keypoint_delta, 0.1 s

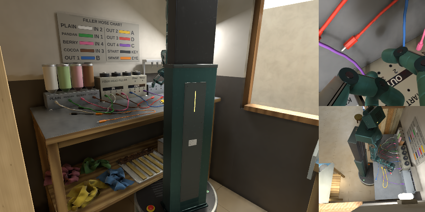R -32 199 1339, -59 81 3, -81 -59 4, 35, tips 0 29 106, 21 12 152, -21 12 153. Base. Camera 298, 0 25 97, 100 -1 0

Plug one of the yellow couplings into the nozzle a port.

R522503488503497465513503437t500500500i500500500m501500499 B500500500
